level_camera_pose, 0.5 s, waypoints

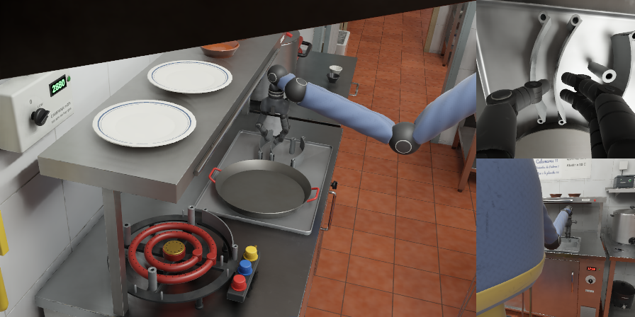R 189 996 1845, 1 100 0, 97 -1 -25, 16, tips 0 -20 177, 15 18 178, -15 18 178. Base. Camera 1070, 3 51 86, 100 -5 0
R547749711501600500597499475016t500500500i500500500m500500500 B500500500

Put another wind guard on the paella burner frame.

R547755712501600500597499474016t500499500i500500501
